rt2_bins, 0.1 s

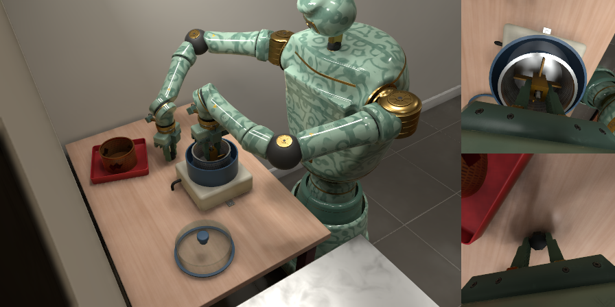R 525 -333 777, 0 0 -100, -82 -57 1, 30. L 456 -125 898, 0 -1 -100, -100 1 0, 27. Base. Camera 877 724 1695, -38 -66 -65, -85 52 -3

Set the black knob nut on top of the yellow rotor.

0 128 128 133 128 128 128 253 128 128 128 128 128 128 138 128 128 128
